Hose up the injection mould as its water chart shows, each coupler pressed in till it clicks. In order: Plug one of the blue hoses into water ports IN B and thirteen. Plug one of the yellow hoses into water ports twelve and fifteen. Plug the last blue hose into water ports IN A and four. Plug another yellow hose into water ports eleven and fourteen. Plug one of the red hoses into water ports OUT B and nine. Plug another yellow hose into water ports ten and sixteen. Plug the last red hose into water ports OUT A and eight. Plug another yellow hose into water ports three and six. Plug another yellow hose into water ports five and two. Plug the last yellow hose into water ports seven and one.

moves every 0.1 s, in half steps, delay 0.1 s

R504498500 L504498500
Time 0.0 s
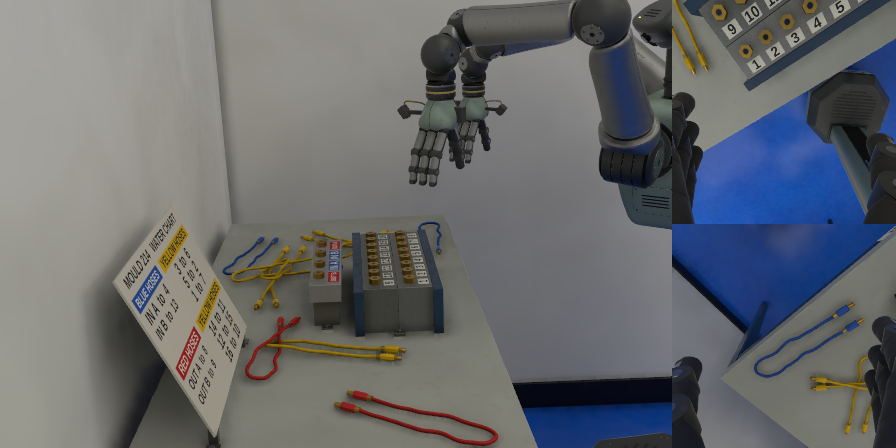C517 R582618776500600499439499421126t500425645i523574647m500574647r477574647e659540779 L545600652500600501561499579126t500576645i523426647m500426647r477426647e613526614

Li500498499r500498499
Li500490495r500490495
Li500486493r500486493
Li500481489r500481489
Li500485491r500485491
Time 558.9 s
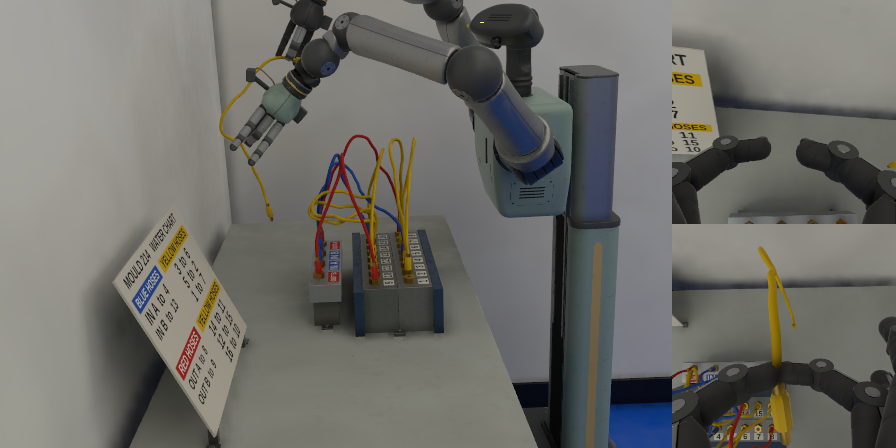C517 R465548736453588498496500600000t500487629i523578645m500504631r477578645e563521769 L445582663430570512505489599017t500518629i523398629m500483631r477398630e557547614

B492496487
B482491470
B472487453
B465484443
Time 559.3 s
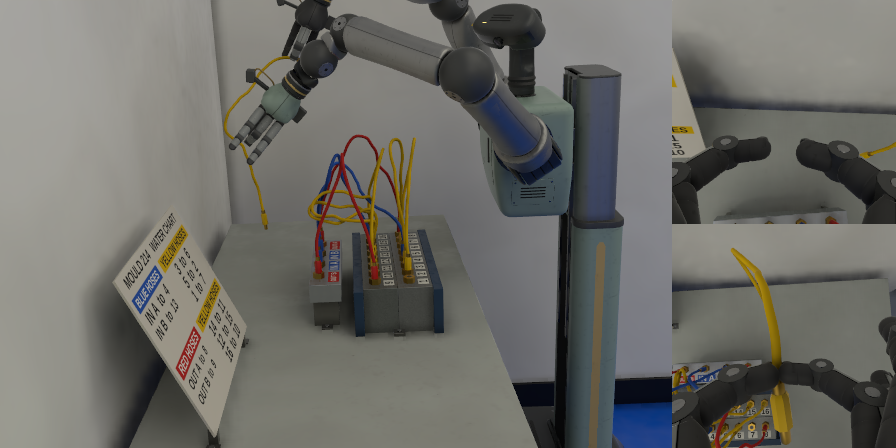C517 R470548746454589501502499600000t500487629i523578645m500504632r477578645e568521773 L445583675431571516511488599017t500518629i523398629m500483631r477398630e555547619

B462483438
B465484442
B473487453
B482491469
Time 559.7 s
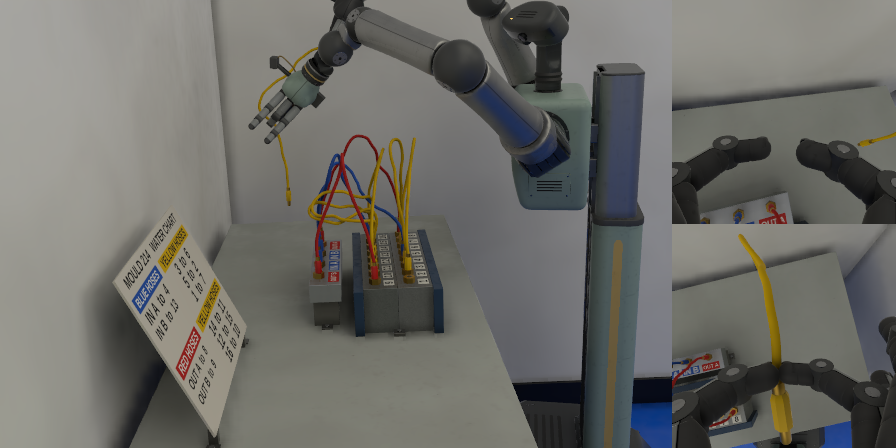C517 R493547779454588509519501598000t500488629i523578645m500504632r477578645e592521787 L456581714434570528529489595017t500518629i523398629m500483631r477398630e552547637

R492504496
hold
hold
hold
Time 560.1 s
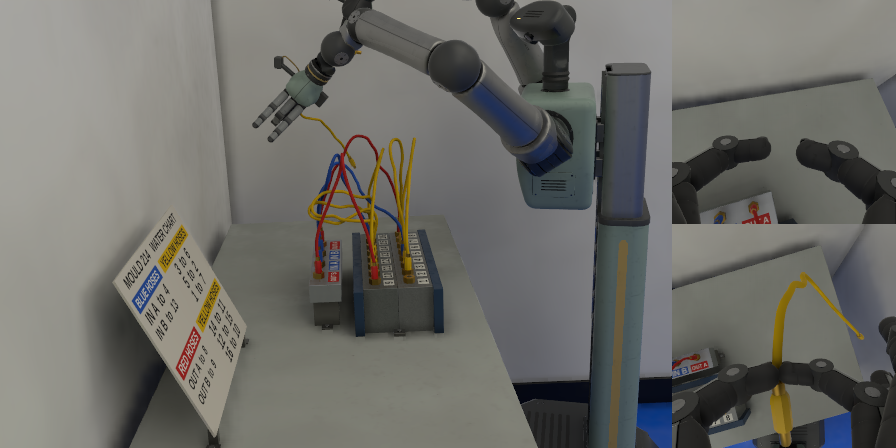C517 R496548784455589510523500597000t500488629i523578645m500504631r477578645e599521790 L457582720436571530532489594017t500518629i523398629m500483631r477398630e551547643

L512492504500500502500
hold
hold
hold
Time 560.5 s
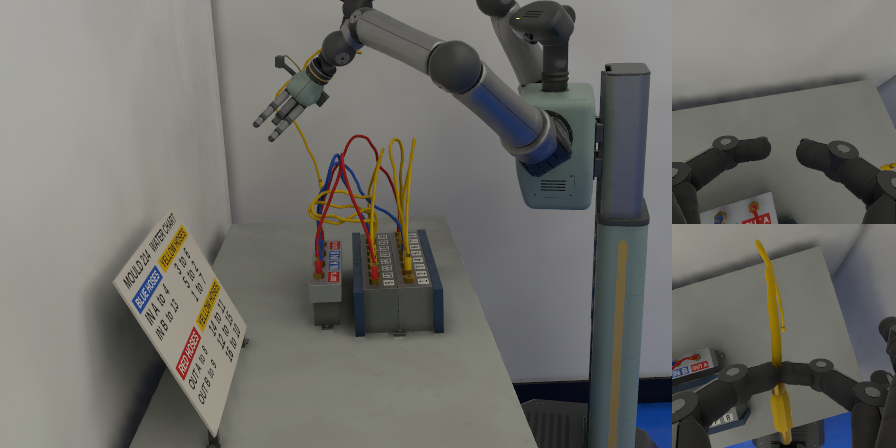C517 R497547784454588511523500597000t500488629i523578645m500504632r477578645e599521790 L458581720435570530532489594017t500518629i523398629m500483631r477398630e552547642

hold
hold
hold
hold
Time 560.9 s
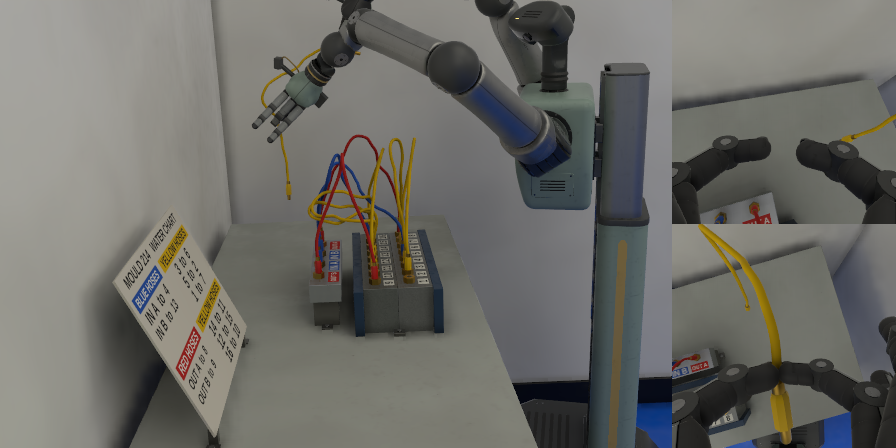C517 R496548784455588511523500597000t500488629i523578645m500504632r477578645e599521790 L457582720435570530532489594017t500518629i523398629m500483631r477398630e552547642

hold
R513512477 L515498483496498502500
R524524451 L531498465492498502500
R533530431 L540496452490496502500
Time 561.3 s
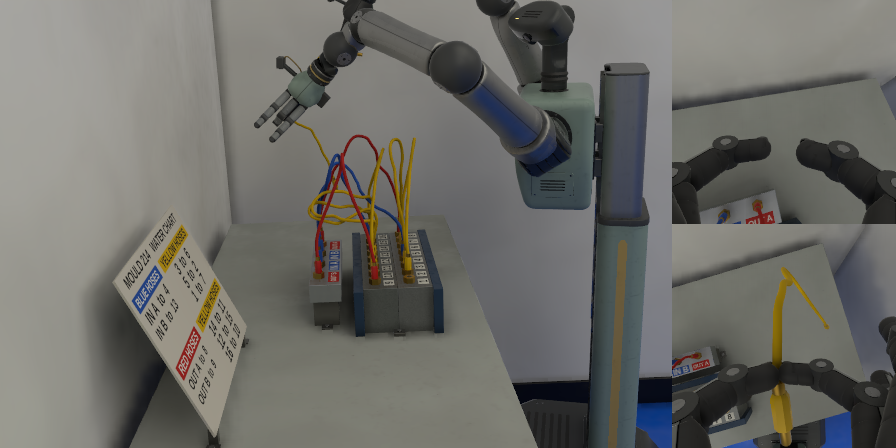C517 R498550781455589510523500597000t500488629i523578645m500504632r477578645e600521790 L459582718435570528531491595017t500518629i523398629m500483631r477398630e552547641

R537536422 L544496450490496502500
R533550429 L542498452490496502500
R526564439498498498500 L540498454490496502500
R514574457498498496500 L533498463490498502500
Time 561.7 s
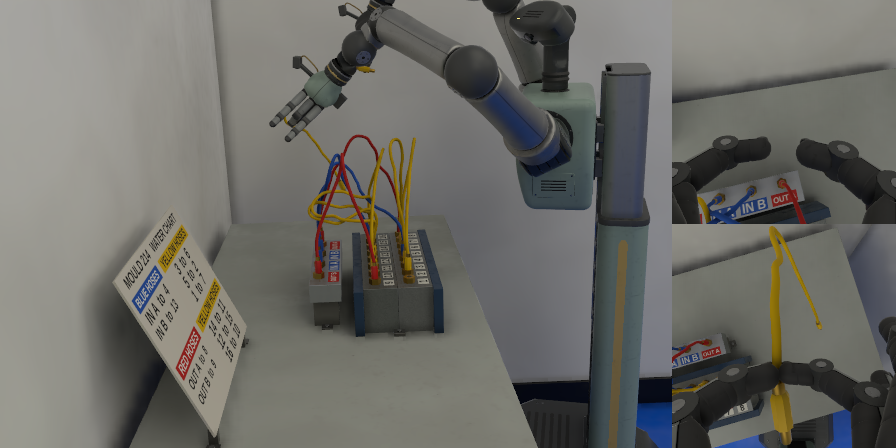C517 R505560765454588511523500597000t500488629i523578645m500504632r477578645e603519792 L468582706432571522528498596017t500518629i523398629m500483631r477398630e558548634

R507580472498500496500t500517488m500473477r500499500 L525498473492498502500
R500584488498500496500t500514491i500497501m500477482r500497501 L515500485
R496584500498500494500t500510494i500496502m500482488r500496502
R490584504498498494500t500512492i500498501m500480485r500499501
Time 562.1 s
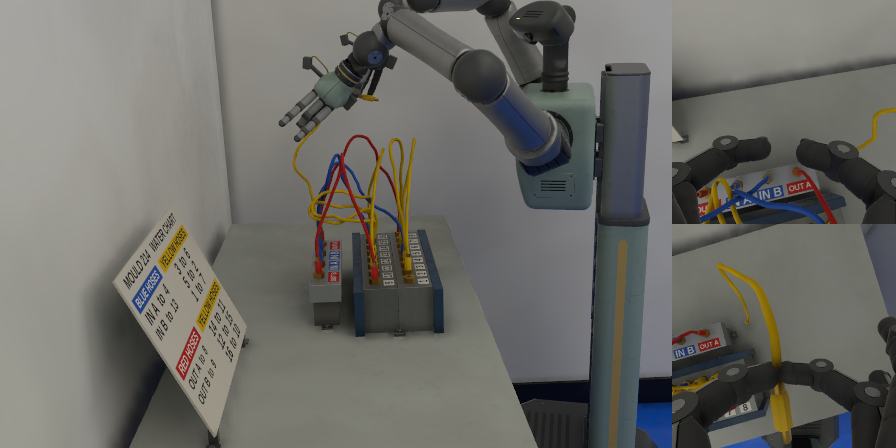C517 R505578760458590510523500597000t500487629i523576646m500504632r477576646e598521797 L472582701431571518527502596017t500518629i523398629m500483631r477398630e561550630

R486582509498500494500t500514491i500501500m500477482r500501500
R484586511498500492500t500516489i500502499m500475479r500502499
R480588513498500490500t500517488i500502499m500473477
R475590517498500488500t500519487m500471474
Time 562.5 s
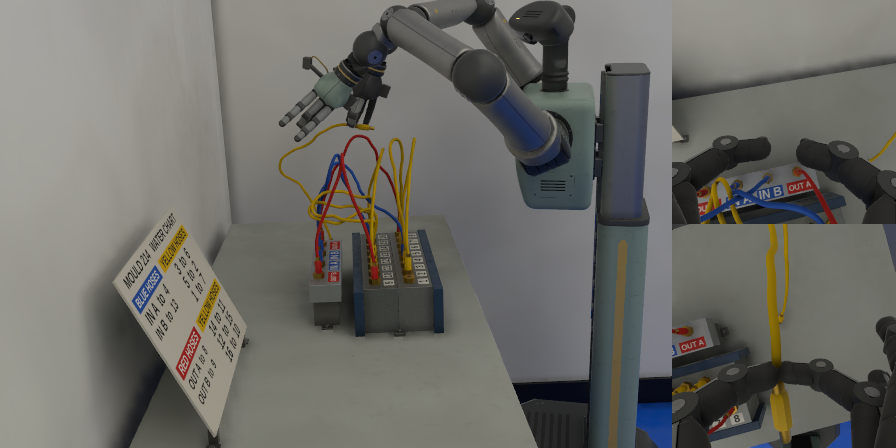C517 R501597761463593509522500597000t500487629i523576646m500503632r477576646e589526802 L472582701431571518527503596017t500518629i523398629m500483631r477398630e561550630

R473590519496500488500
R473590521496498488500t500518487m500473476
R475590523498498488500t500514491i500498501m500477482r500498501
R479586527498496488500t500511493i500497501m500482487r500497501 L504496502
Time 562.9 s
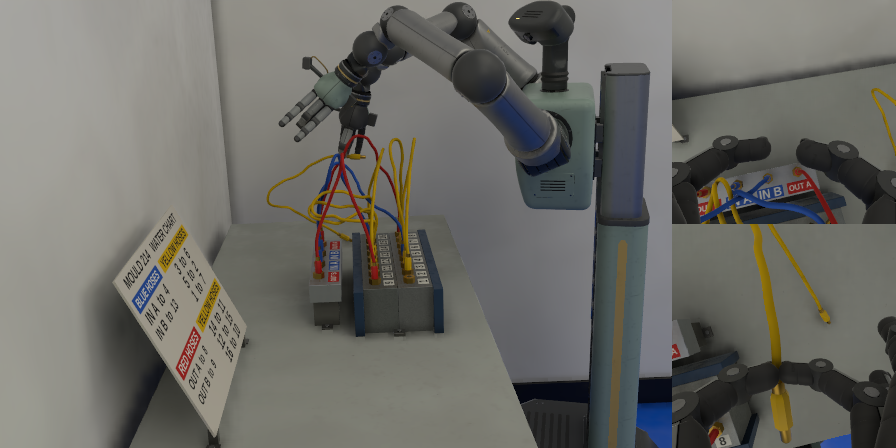C517 R495617765472596506522500598000t500487629i523577645m500503632r477577646e578536805 L472582701432571518527502596017t500518629i523398629m500483631r477398630e561550630

R485588529497494486500t500510494i500498501m500483488r500498501
R489586534497492484500t500511493i500501500m500482487r500501500
R493584536497490484500m500483488
R498582538497488484500t500510494
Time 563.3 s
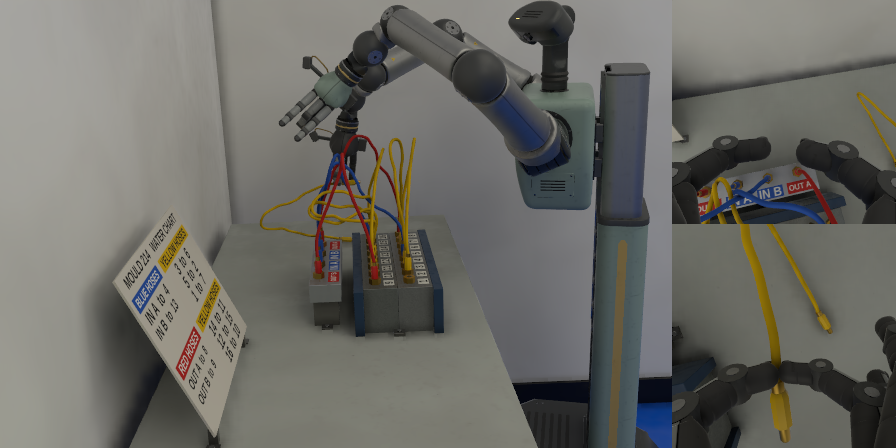C517 R491636771483599504517499599000t500487630i523576646m500503632r477576646e568546806 L472582701431571518527502596017t500518629i523398629m500483631r477398630e562550630

R500580542497488484500i500501499r500501499
R504576550497484484500e471556521
R504568558498482488500e473558533
R507558572498480490500t500511493m500482487e482552543
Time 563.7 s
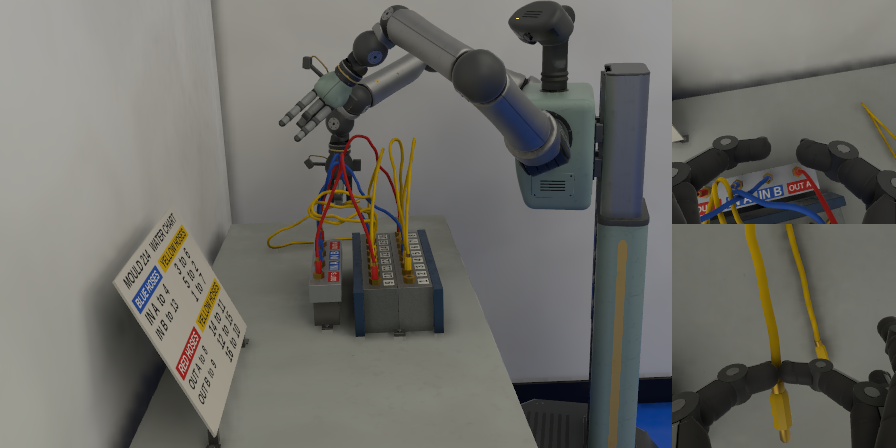C517 R491654781495600501506499600000t500487630i523577645m500503633r477577645e562557810 L472582701431571518527502596017t500518629i523398629m500483631r477398630e562550630

R511544578498478494500t500513491m500479484e490542548
R513530584500476496500t500515490m500477481e500528552
R515522587500474498500t500516489m500475479e506522556 L504498504
R515516587500476500500t500518487m500473476e510514552 L509508522498500494500e493482522
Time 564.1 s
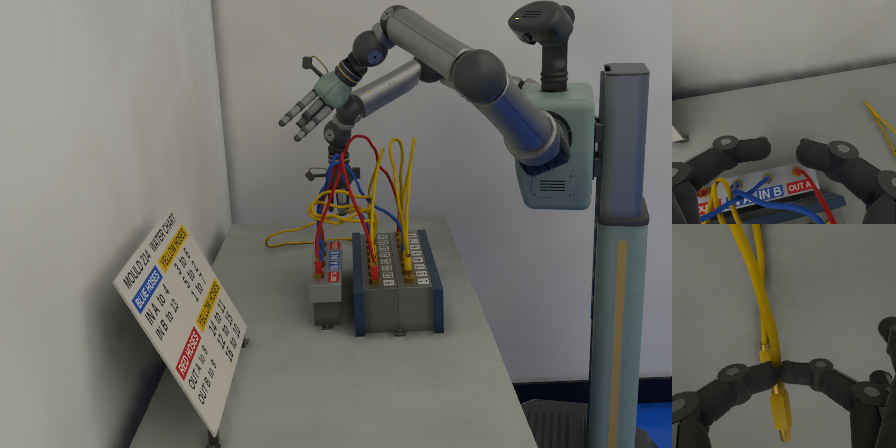C517 R492663798500600500488500599000t500487630i523577645m500503632r477577645e560565821 L472582701431571518527502596017t500518629i523398629m500483631r477398630e562550630

R514516590500476500500t500520486m500471473e514508545 L516518543495500486500e486468543
R513514588500476500500 L523526567491500480500
R513514580500478500500 L527536581489500478500
R511512564502482500500 L530540589491500474500
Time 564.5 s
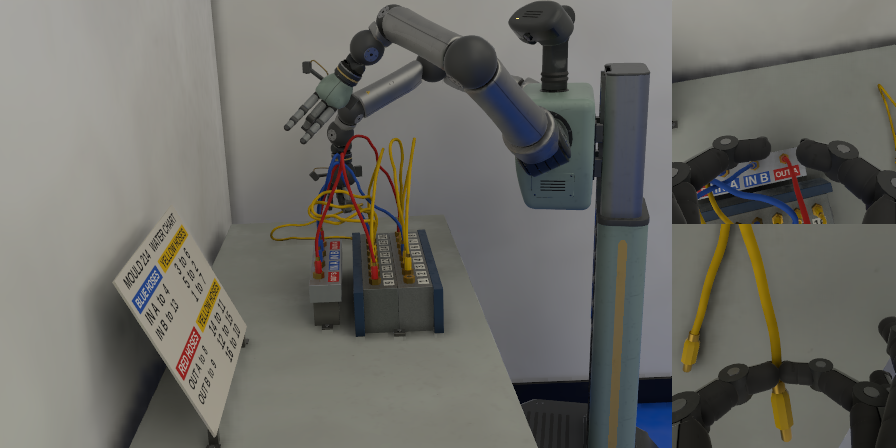C517 R494667817500600499471501596000t500488630i523577645m500503632r477577645e563567832 L476587712440579514528504596017t500518629i523398629m500483631r477398630e559544638

R508508544502486500500t500518487m500472476 L532540591491500472500e472458601
R505502524t500515490i500498501m500476481r500498501 L532540591491502472500e480458609
R504498508500498500500t500511493i500496502m500481487r500496502 L532542593489502472500e474472613
Rt500510494i500498501m500483488r500498501 L529546587491500474500e468490611
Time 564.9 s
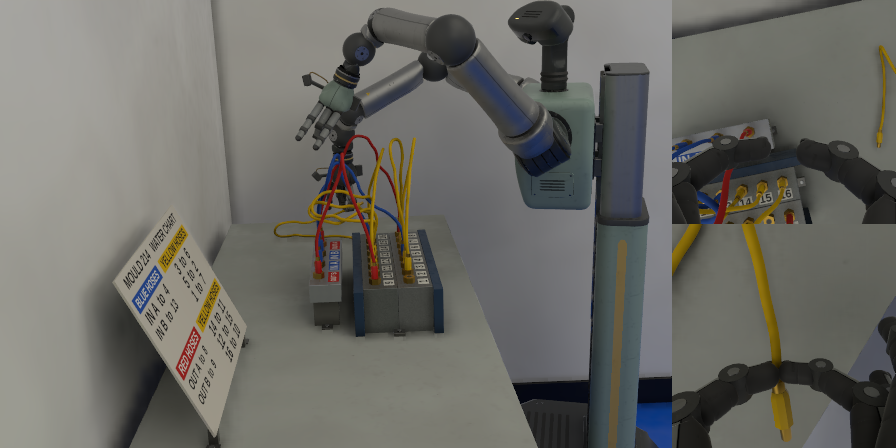C517 R495669825500600500463500593000t500487630i523576645m500504633r477576646e565567836 L482597732457590509529505596017t500518629i523398629m500483631r477398630e552535659

Rr500501500 L529554585491500474500e478494611
Rt500511493i500502499r500502499 L527564581491502472500e478504609
R504498500r500502499 L527568575491502474500
Ri500502499 L525578565493500476500
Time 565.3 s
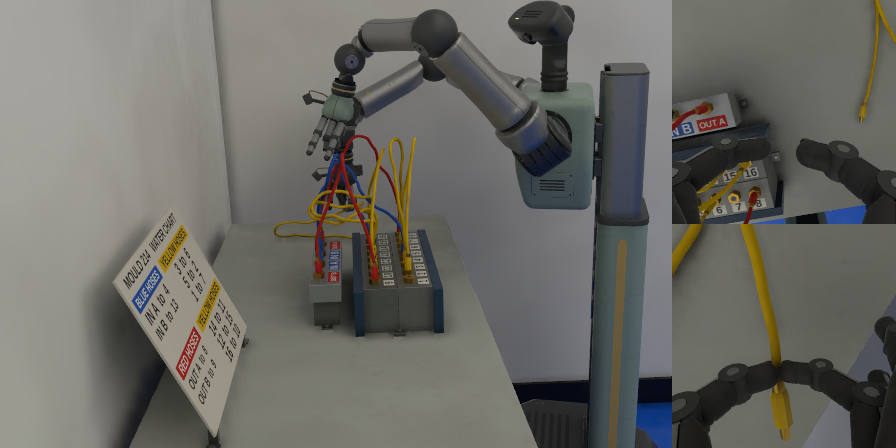C517 R495669825500600500463500593000t500487630i523576646m500504633r477576646e565567836 L487610750476597502530505595017t500518629i523398629m500483631r477398630e547534682

L522588555493500478500
L518598543493502480500
L515602535495502482500
L515606525495500482500
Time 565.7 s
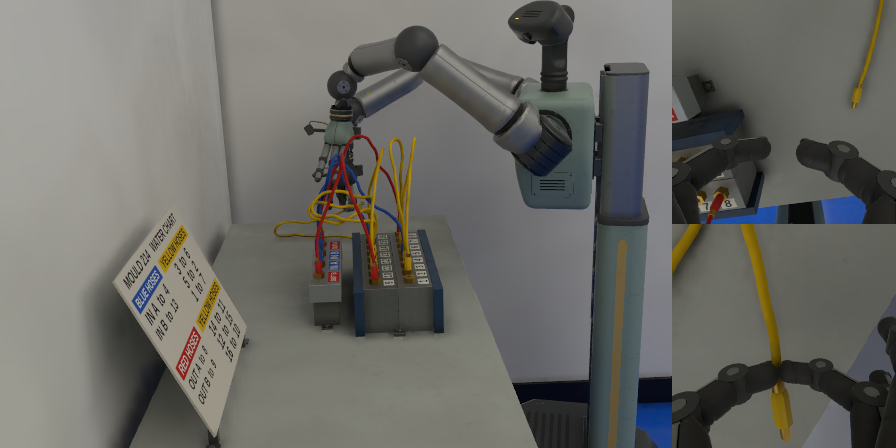C517 R495669825500600500463500593000t500487630i523577645m500504633r477577645e565566837 L492630762492600496532506595017t500518629i523398629m500483631r477398630e539543699

L513606520495500484500
L513600518495500486500
L511588516496500488500
L508566512498500492500
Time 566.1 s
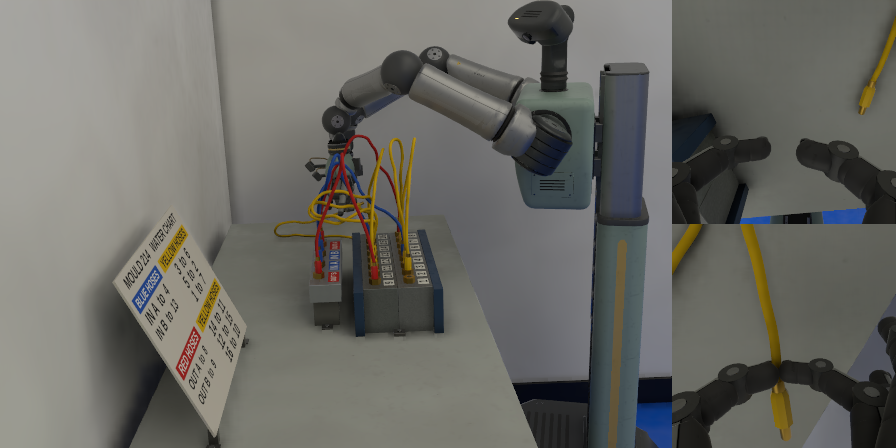C517 R495669825500600500463500593000t500487630i523577645m500504633r477577645e565566837 L494653766505600493532506595017t500518629i523398629m500483631r477398630e532556709

L508546508500500494500
L504522502500500498500
hold
hold
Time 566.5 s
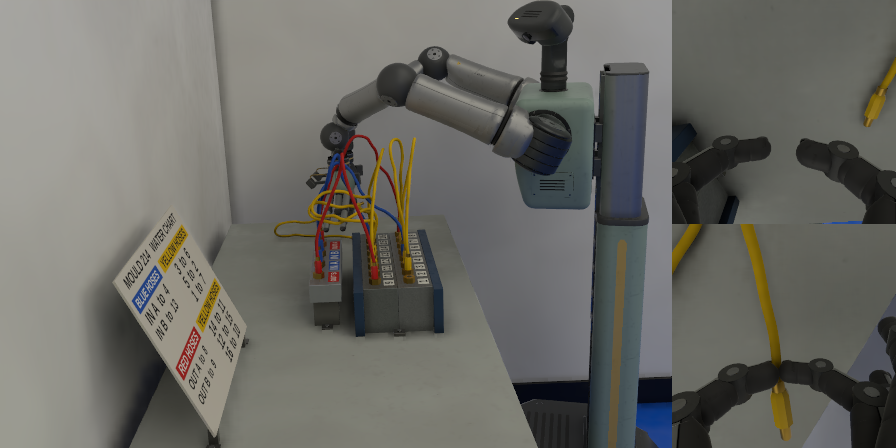C517 R495669825500600500463500593000t500487630i523577645m500504633r477577645e565566837 L495662768508599492533505594017t500518629i523398629m500483631r477398630e530563713

hold
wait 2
R500498498
hold
R500498498
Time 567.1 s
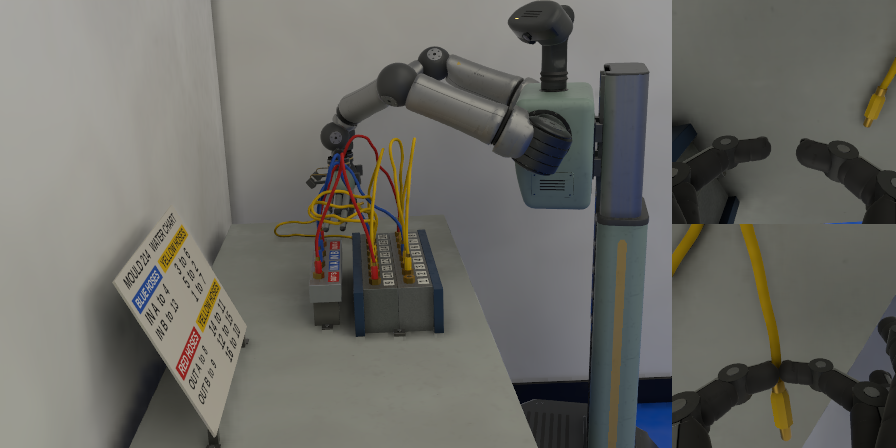C517 R495669825500600500463500593000t500487630i523577645m500504633r477577645e565566836 L495661768508599492533505594017t500518629i523398629m500483631r477398630e530563713

hold
hold
hold
R502514498502500498500
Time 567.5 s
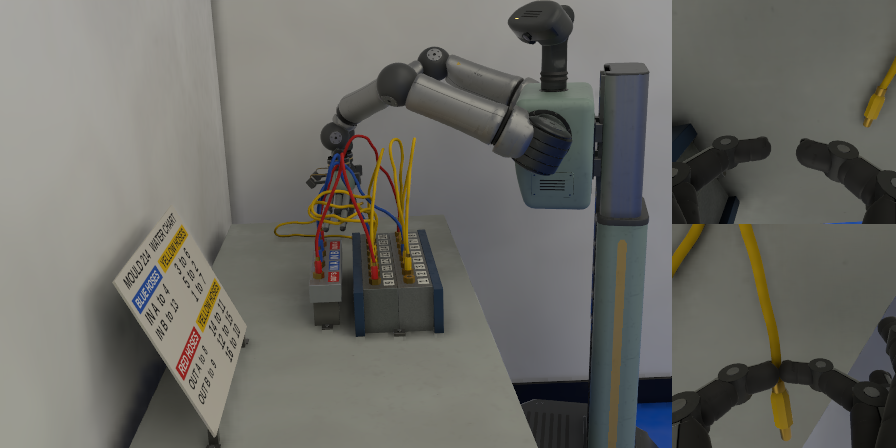C517 R495669825500600500463500593000t500487630i523577645m500504633r477577645e565567836 L495661768508599492533505594017t500518629i523398629m500483631r477398630e530563713

R502530498506500496500
R502538500508500496500
R502538500508500496500
R502536500508500494500
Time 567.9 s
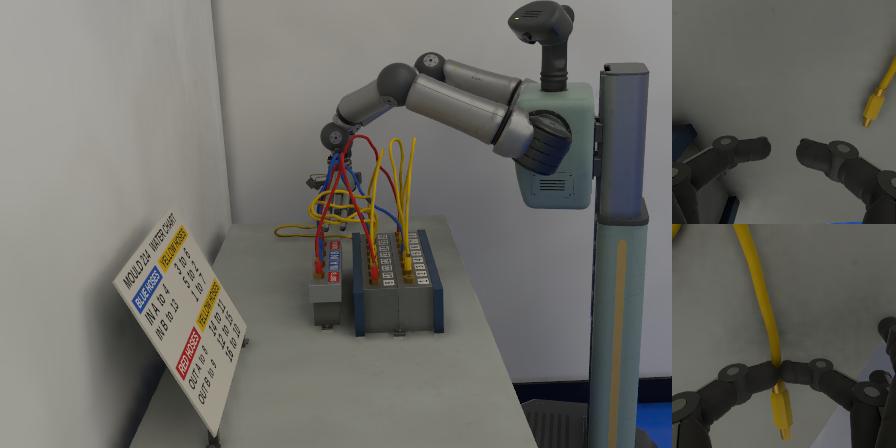C517 R495676825503600504463497593000t500487630i523577645m500504633r477577645e562570833 L495661768508599492533505594017t500518629i523398629m500483631r477398630e530563713

R504530498506500496500i500501500r500501500
R504516498504500498500t500507495i500507497m500490491r500507497
R504510500t500500498i500510495m500503496r500516491
Rt500495499i500520487m500511498r500518489
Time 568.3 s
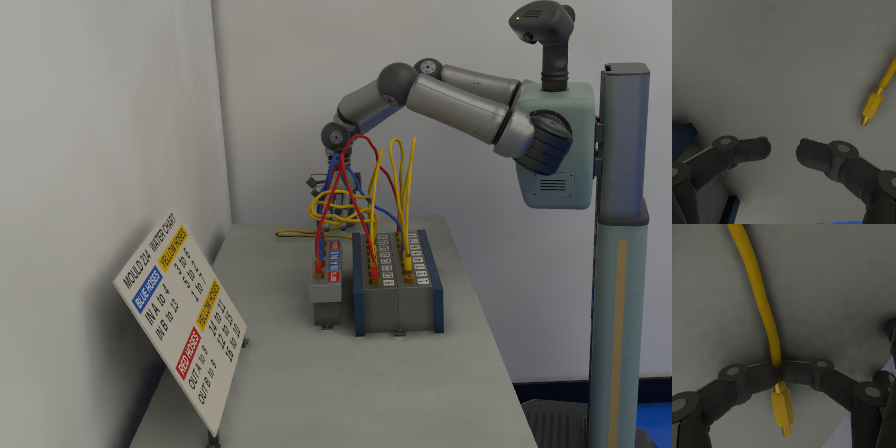C517 R495680825505599509462494592000t500487630i523582643m500505633r477581644e559574829 L495661768508599492533505594017t500518629i523398629m500483631r477398630e530563713

Rt500494500i500517488m500511498
Rt500494500i500513490m500509498r500512491 L502498498
Rm500504500
Rt500499500
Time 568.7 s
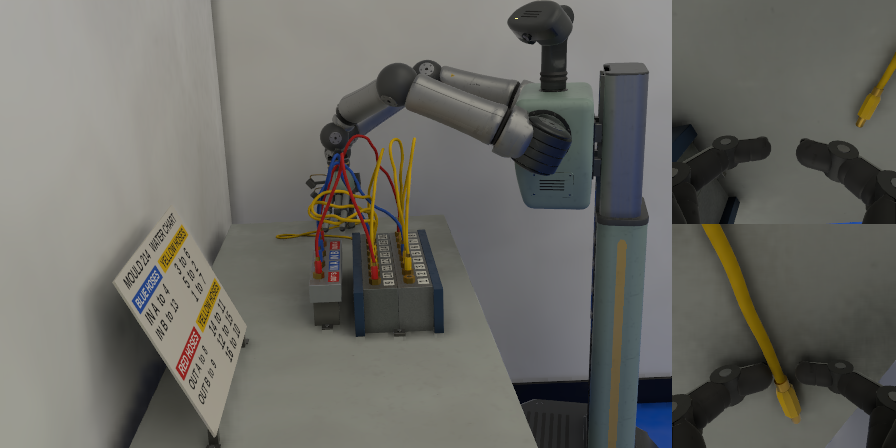C517 R495681825506600508462495593017t500482629i523601630m500516630r477600632e559575829 L495661768508599492533505594017t500518629i523398629m500483631r477398630e530563713

hold
hold
R502494500
R502470500
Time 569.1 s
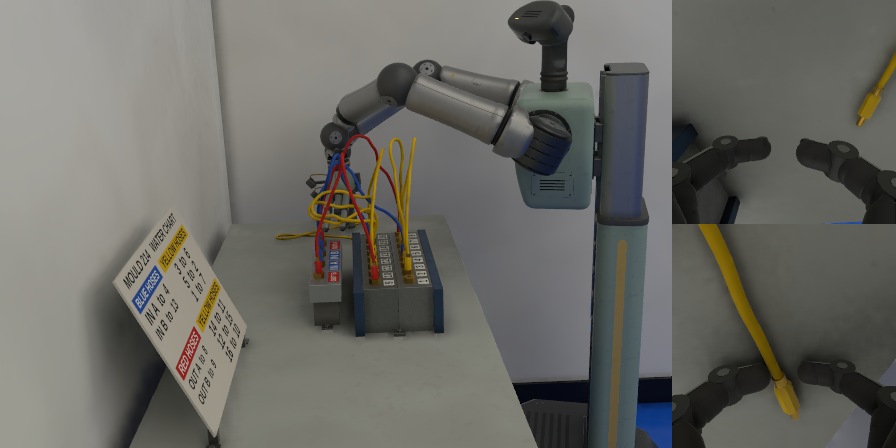C517 R495681825506600508462495593018t500481629i523603629m500517631r477602629e559575829 L495661768508599492533505594017t500518629i523398629m500483631r477398630e530563713

R502444500
R502428498
R504424498
R502434500
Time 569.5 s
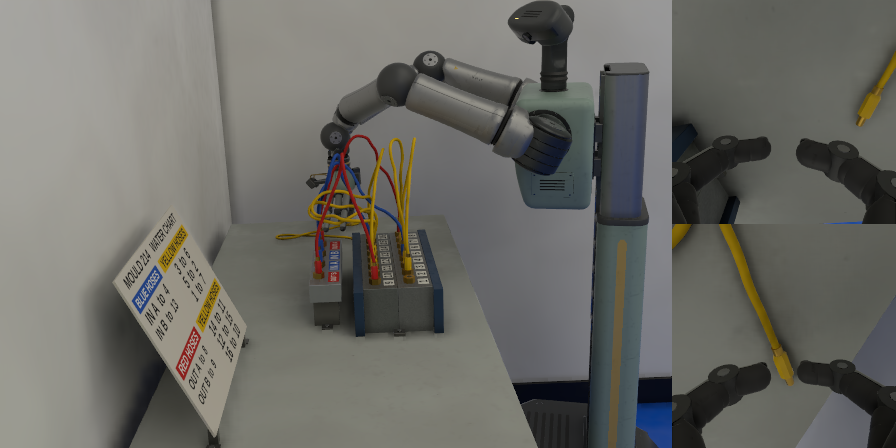C517 R495669825506600508462495593018t500481629i523603629m500517631r477602629e561569829 L495661768508599492533505594017t500518629i523398629m500483631r477398630e530563713

R502450500
R502472500
hold
hold
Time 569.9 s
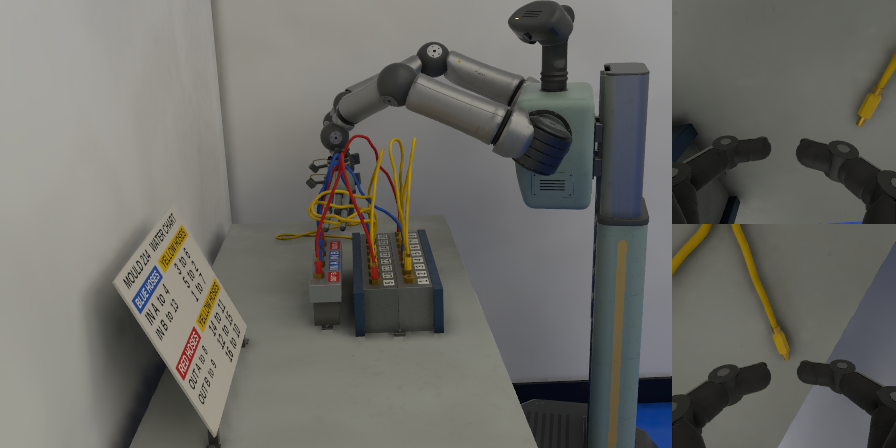C517 R495660825506600508462495593018t500481629i523603629m500517631r477602629e563563828 L495661768508599492533505594017t500518629i523398629m500483631r477398630e530563713

hold
R502522494
R502546490502498498500
R502560490
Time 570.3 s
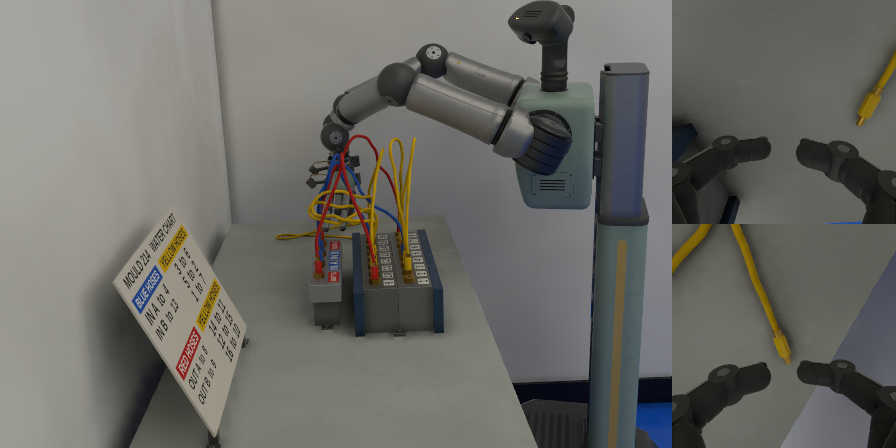C517 R495664825506600508462495592018t500481629i523603629m500517631r477602629e563564828 L495661768508599492533505594017t500518629i523398629m500483631r477398630e530563713

R500562492
R502556494500500500500
R502548496
R502542498
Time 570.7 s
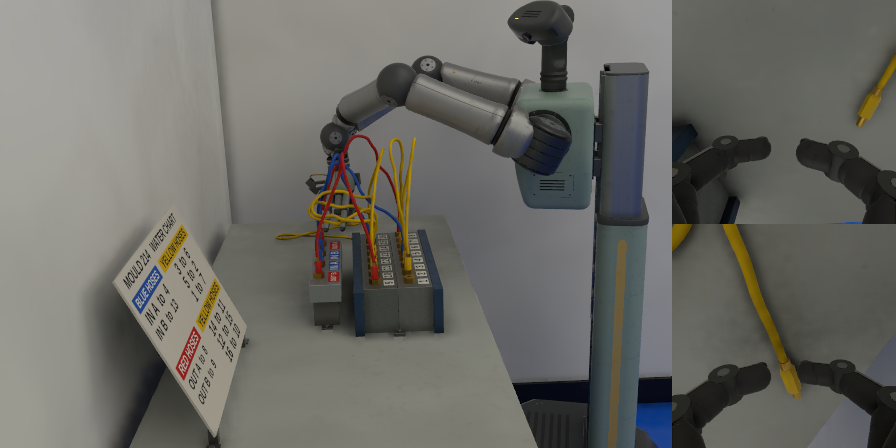C517 R494677823508599509462495592018t500481629i523603629m500517631r477602629e559572826 L495661768508599492533505594017t500518629i523398629m500483631r477398630e530563713

R502534498
R502520498
hold
hold
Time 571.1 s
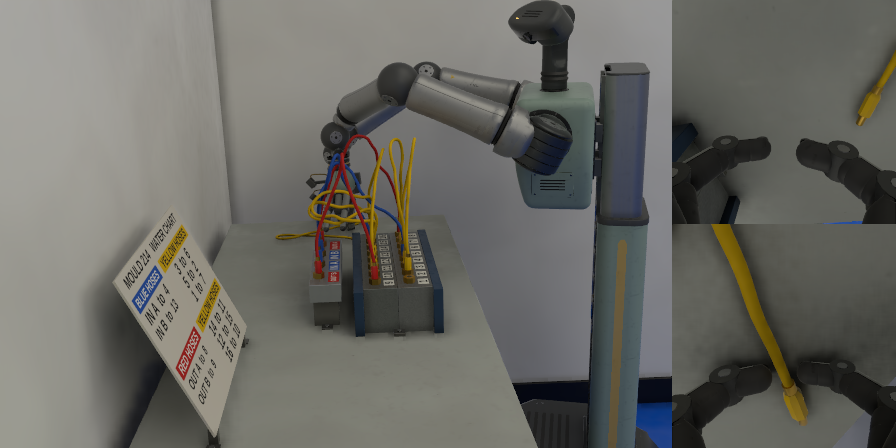C517 R494682823507599508461495592017t500483627i523603629m500517630r477602629e558576826 L495661768508599492533505594017t500518629i523398629m500483631r477398630e530563713

Rt500499502
hold
R504506502t500499503
Rt500500502m500499500
Rt500504501m500495500
R504508502
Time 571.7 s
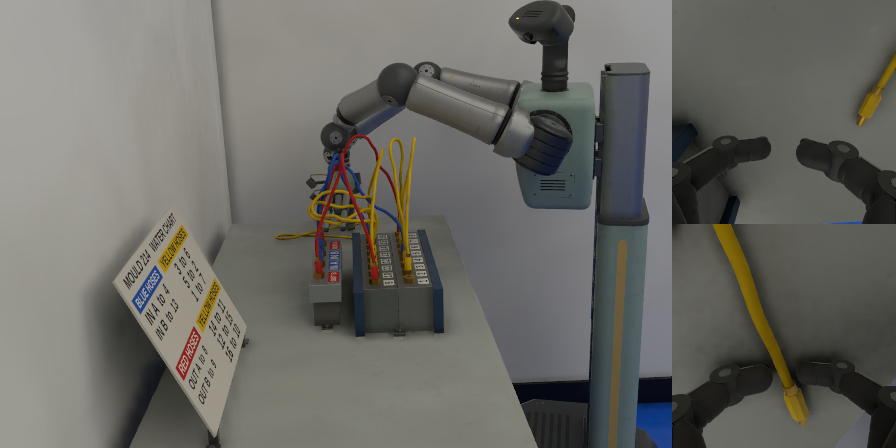C517 R494682823507599508461495592016t500483627i523603629m500516630r477602629e558576826 L495661768508599492533505594017t500518629i523398629m500483631r477398630e530563713

Rm500495500
Rt500502502m500496501
Rm500496501
Rt500502502m500496501
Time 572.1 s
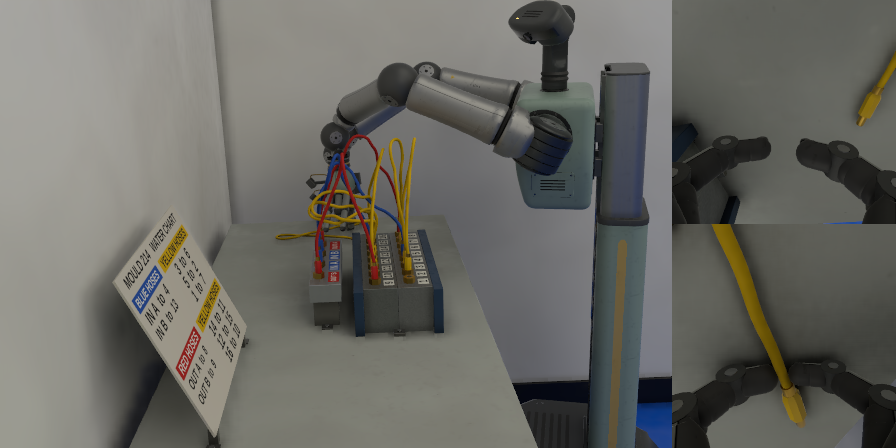C517 R494682823507599508461495592006t500487627i523603629m500511630r477602629e558576826 L495661768508599492533505594017t500518629i523398629m500483631r477398630e530563713

Rt500503501m500495500
Rt500503501m500495500
Rt500499501m500498500
R506508500t500501500i500497503m500495498r500499501
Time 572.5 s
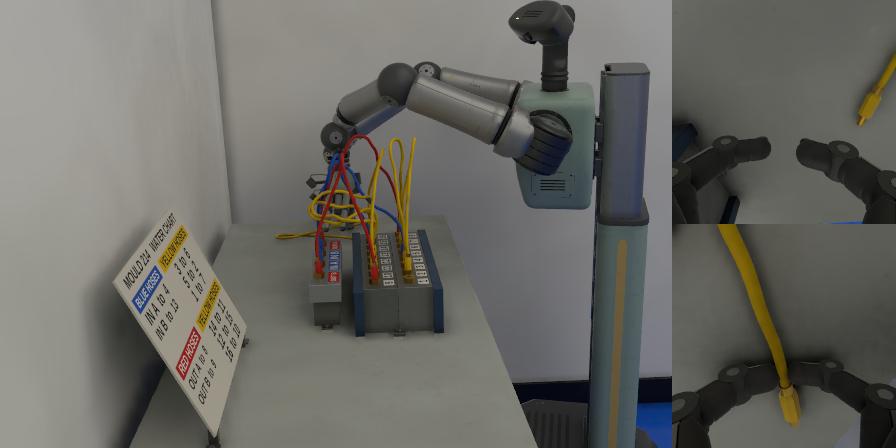C517 R494682823507599508462495592004t500488628i523603629m500510631r477602629e558576826 L495661768508599492533505594017t500518629i523398629m500483631r477398630e530563713

Rt500503499i500494505m500492496r500495504
Rt500504499i500494505m500491496r500492506
Ri500494505
Ri500494505m500492496r500494505
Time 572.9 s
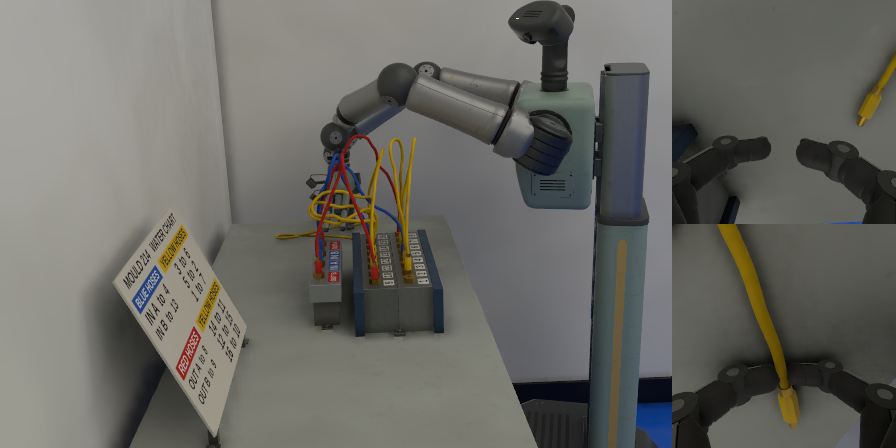C517 R494682823507599508461495592003t500488627i523598633m500509630r477596634e558576826 L495661768508599492533505594017t500518629i523398629m500483631r477398630e530563713

Ri500494505r500493504
Ri500494505r500493504
R506502500t500505498i500493505m500489494r500494504
R506486502496500500500t500510495i500495504m500482488r500493504
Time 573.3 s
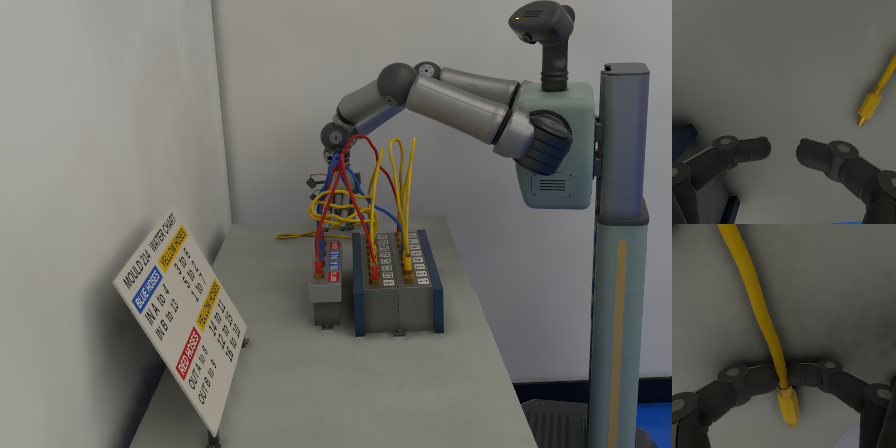C517 R494682823507599509462494592003t500488627i523596635m500509630r477590638e558576826 L495661768508599492533505594017t500518629i523398629m500483631r477398630e530563713

R506468504492500504500t500516490m500474480
R504450506490502506500i500496503r500494503
R504444508490502508500i500497502r500494503
R504452504492502506500t500515490
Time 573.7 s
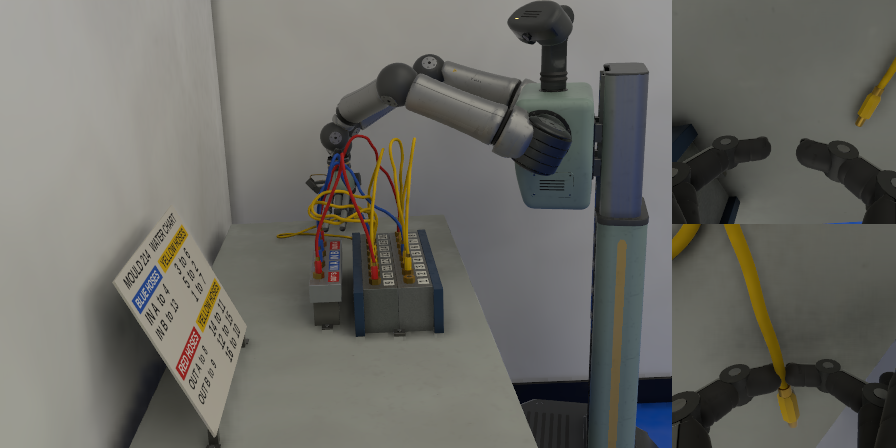C517 R495675824503600504462498593000t500489627i523591639m500507629r477583642e561571831 L495661768508599492533505594017t500518629i523398629m500483631r477398630e530563713

R504464504494500504500r500496502
R502480500496500502500i500498501m500475481
Rr500498501
Ri500497502
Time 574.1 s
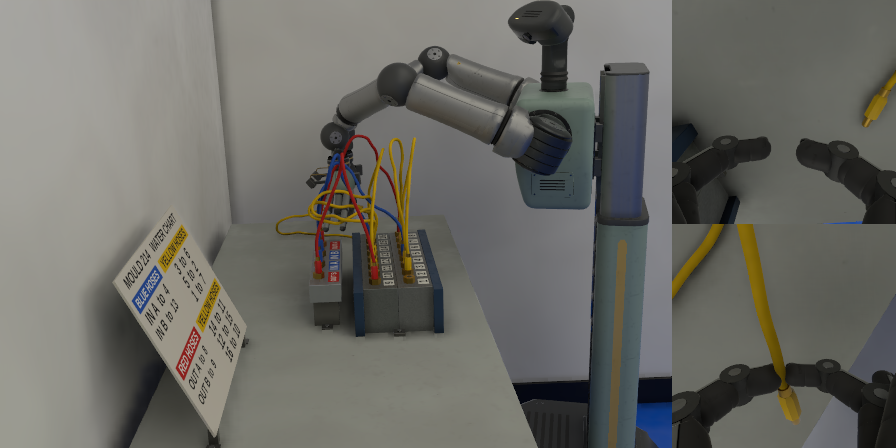C517 R495669825500600500463500593000t500489627i523588640m500507629r477579645e565566836 L495661768508599492533505594017t500518629i523398629m500483631r477398630e530563713

Ri500497502
hold
R502498500496500500500i500499500
R502498502482500501500
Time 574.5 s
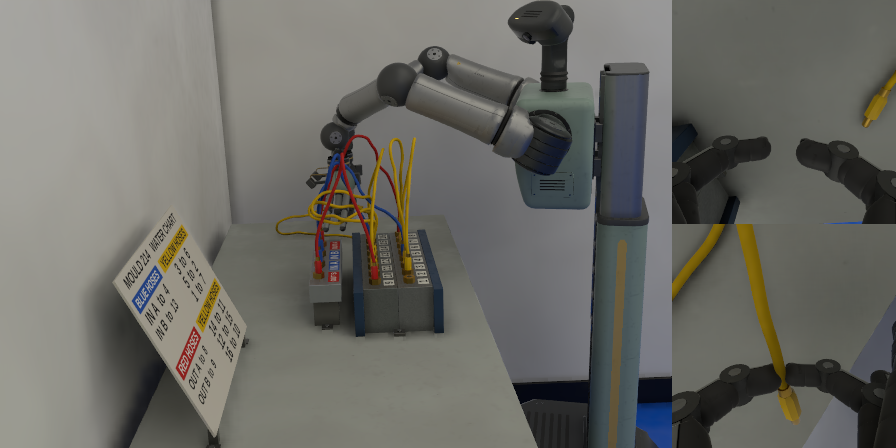C517 R495669825500600499463501593000t500489627i523585642m500507629r477578645e565566836 L495661768508599492533505594017t500518629i523398629m500483631r477398630e530563713

R502500504466500499500i500499500 L502498502
R502500506456500498500i500497502 L505498522502504504500
R502500506452500498500i500496502 L508500542504510508500
R502500504458500500500 L510500556504514512500
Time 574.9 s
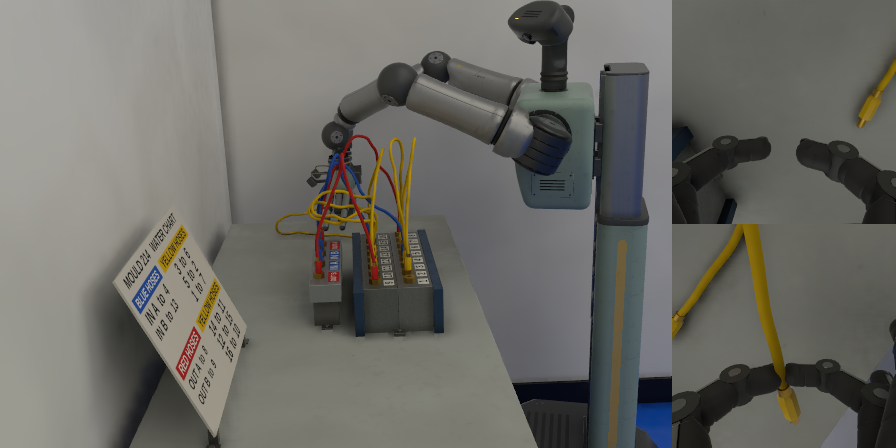C517 R495669825502597474463525589000t500489627i523583643m500507629r477578645e568571844 L495661771506600493535505594017t500518629i523398629m500483631r477398630e530563714

R504500502470500501500i500499500 L510498560507516514500
R504498498484500501500i500498500m500475481 L510496548507516514500
R502496498i500498501 L507498530506512512500
Ri500497501 L504498512504506506500
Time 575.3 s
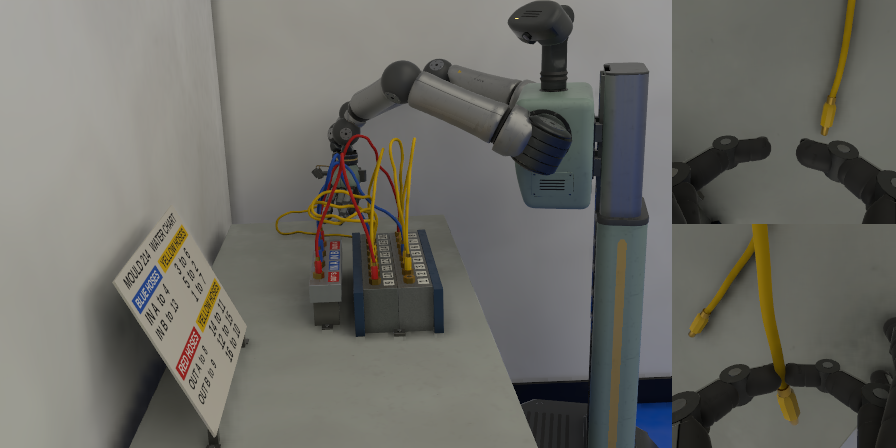C517 R495669826502590456463542583000t500489627i523580644m500507629r477578645e570577851 L497661783496600496545505589017t500518629i523398629m500483631r477398630e533563721

Rt500516490
hold
hold
L502500498
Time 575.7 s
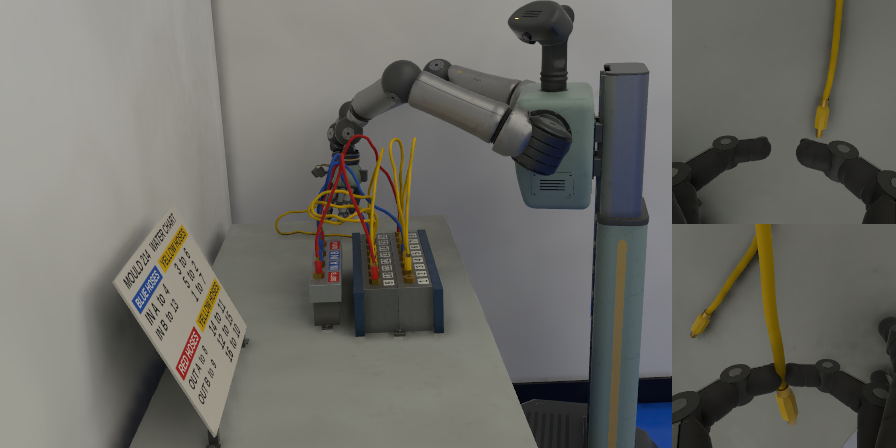C517 R495669825502590456463542583000t500490627i523577645m500507629r477578645e570577851 L497661784495600497546505589017t500518629i523398629m500483631r477398630e533563721

hold
hold
hold
L501510516500508500500
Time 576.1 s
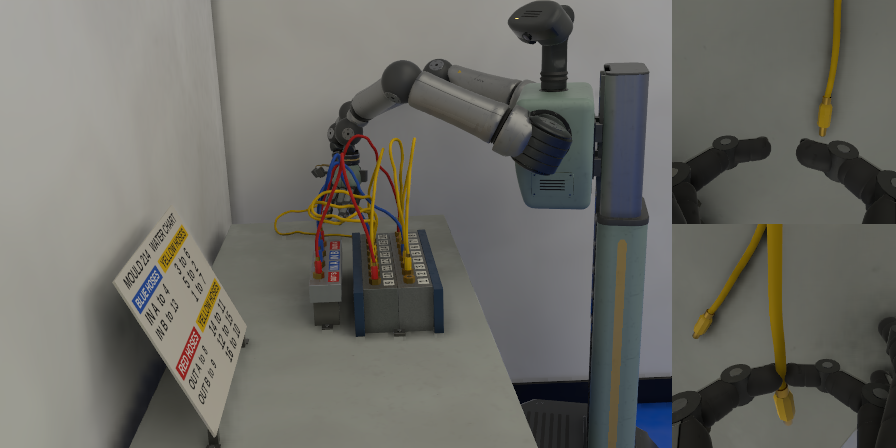C517 R495669825502590456463542583000t500490627i523577645m500507629r477578645e570577851 L497661784495600497546505589017t500518629i523398629m500483631r477398630e533563721

L499524534500514500500
L500536546500518500500e510548556
L500540548500518502500e508560556
L502544538500514502500e508556546
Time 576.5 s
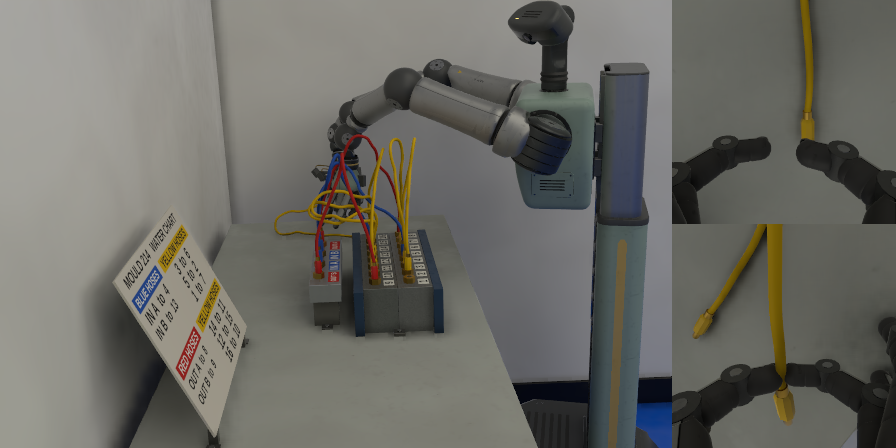C517 R495669826502590456463541583000t500490627i523577645m500507629r477578645e570577851 L496667792495600498555505583017t500518629i523398629m500483631r477398630e534568728

L501544522500508500500e503552530
Rm500474481 L500544506e497550516
R502498496 L500544498e494544508
L500544496
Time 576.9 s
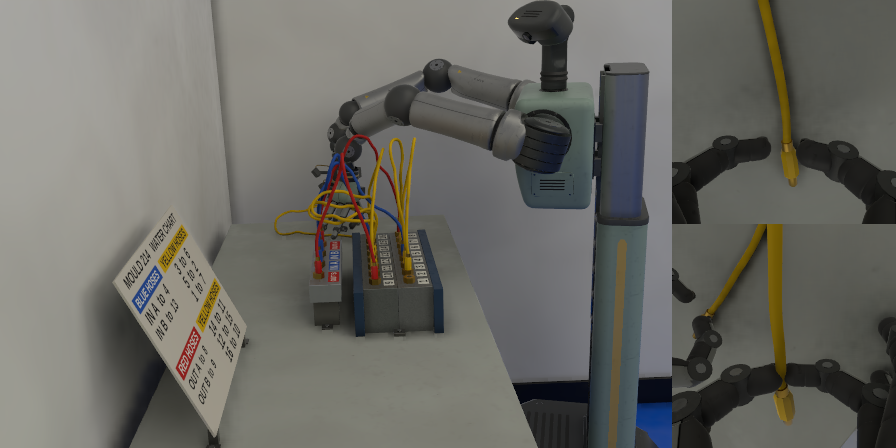C517 R495669825502590456463541583000t500490627i523577645m500507629r477578645e570577851 L496677797495600498560505580017t500518629i523398629m500483631r477398630e535579735

Rm500474480 L502538498
L502520498
L502508496
Lt500497502m500503501
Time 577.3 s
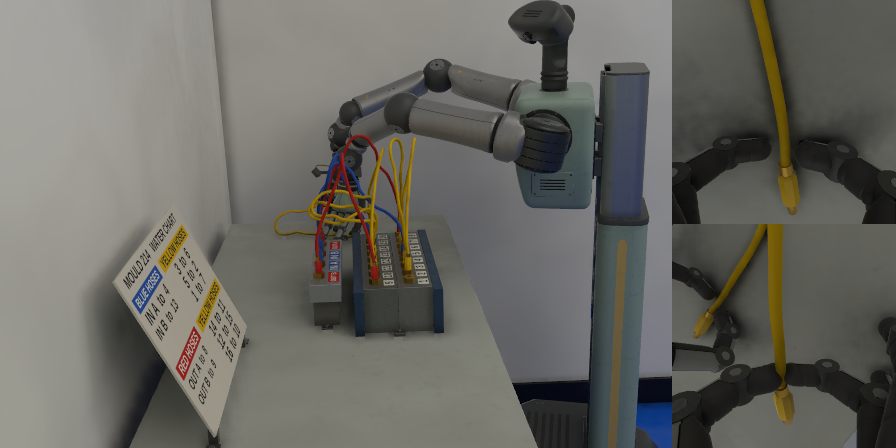C517 R495669825502590456463541583000t500490627i523577645m500507629r477578645e570577851 L496683797494600498560505580016t500517627i523398629m500483630r477398630e534584736

Lt500496502m500504501
Lm500504501
Lt500497502m500504501
Lm500504501
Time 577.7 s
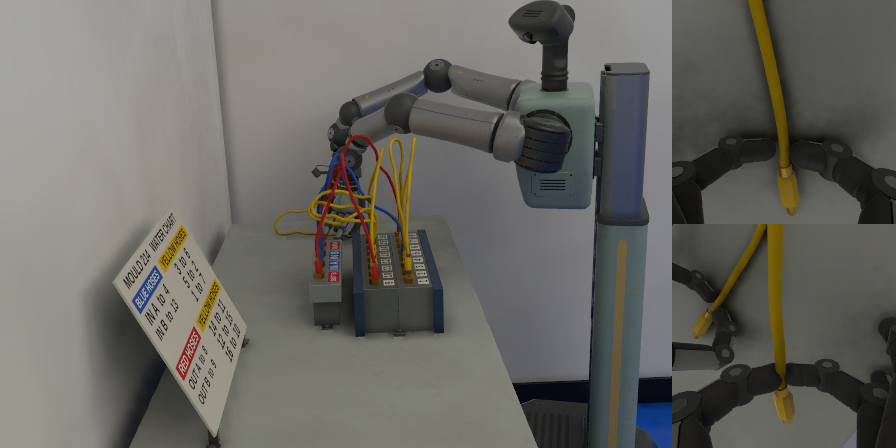C517 R495669825502590456463541583000t500490627i523577645m500507629r477578645e570577851 L496683797494600498560505580008t500513627i523398629m500487630r477398630e534584736

Lt500498502m500504501
Lt500498501m500505500
Lt500497501m500505500
Lt500502501m500502500
